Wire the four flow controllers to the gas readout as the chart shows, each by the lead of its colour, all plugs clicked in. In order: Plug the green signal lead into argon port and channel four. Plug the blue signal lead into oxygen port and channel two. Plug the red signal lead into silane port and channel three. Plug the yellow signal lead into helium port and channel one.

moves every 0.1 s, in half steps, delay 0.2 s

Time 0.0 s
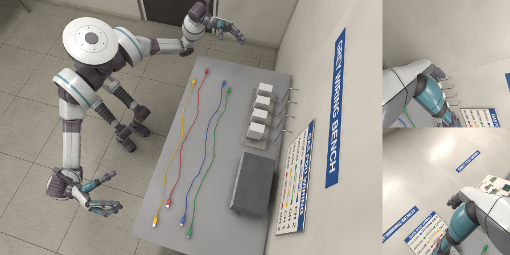C564 R421740298594500534533471410119t521486652i530630654m506630655e320851340 L549749499534501406414459469119t521513652i530370654m506370654e480843578

hold
B500498502
B499494507
B498488515
B498482522
B497476529
B497472534
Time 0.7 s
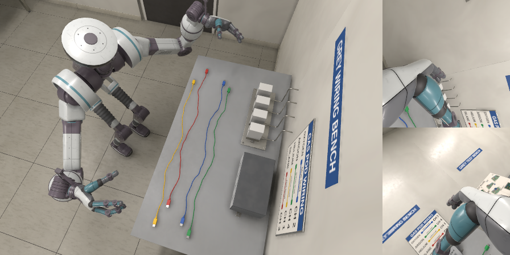C564 R426740298593500538536471411119t521486652i530630654m506630655e323851335 L545749504537501407415459466119t521513652i530370654m506370654e473844579

B496469538
B496466541
B496464543
B496464544
B496465543
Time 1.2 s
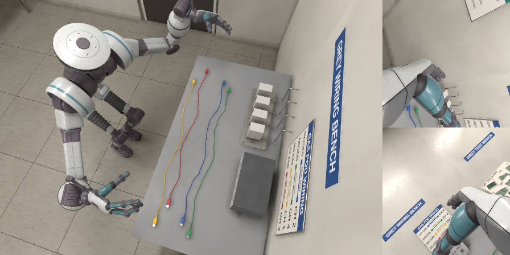C564 R443740299585500552550471418119t521486652i530630654m506630655e334851321 L528749521552501414422459453119t521513652i530370654m506370654e447844584

B497467540
B497470537
B497474532
B497478527
B498483520
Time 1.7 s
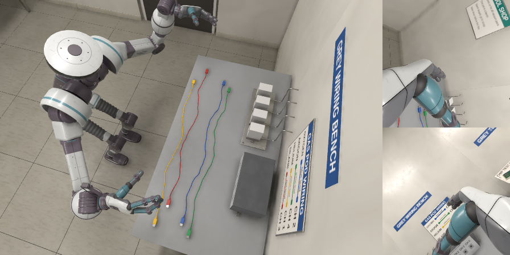C564 R456740301578500563560471426119t521486652i530630654m506630655e347851308 L512749533562501422429459443119t521513652i530370654m506370654e421844585

B499490513
B499496506
hold
hold
hold
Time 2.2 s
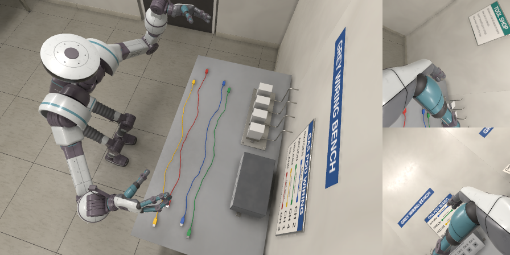C564 R461740303575500566563471428119t521486652i530630654m506630655e352851305 L507749537566501425432459440119t521513652i530370654m506370654e413843584

hold
hold
Li499500500m500506500
Li496500500m500535495
Li494500499m501565470
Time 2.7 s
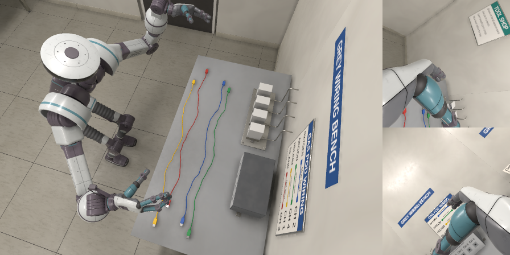C564 R461740303575500566563471428119t521486652i530630654m506630655e352851305 L507749537566501425431459440119t521514652i530370654m506371654e413843584

Li493500499m502561449
Lm503535448
Lm502511469
hold
hold
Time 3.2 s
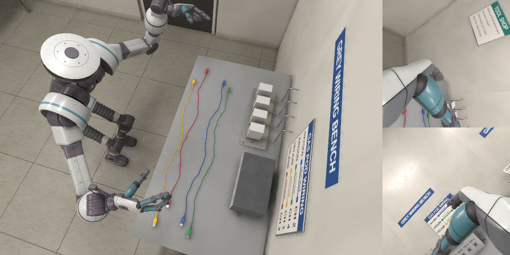C564 R461740303575500566563471428119t521486652i530630654m506630655e352851305 L506749537566501425431459440086t521514652i522371653m508444596e413843584

hold
Lm500500499
Ri499500500m500497500
Ri497500500m500476497
Ri494500499m501442479
Ri493500499m502433450
Rm502455446
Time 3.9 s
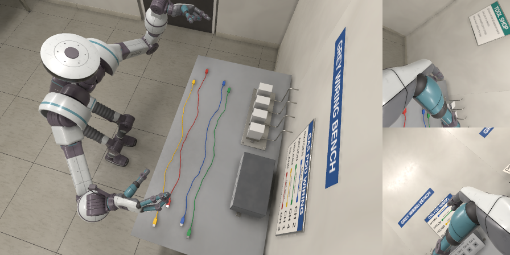C564 R461740303575500566563471428107t521486652i527629653m506600649e352851305 L506749537566501425431459440086t521514652i522371653m509445593e413843584

Rm502484463
Rm501497486
Rm500499495
hold
Rm500500499
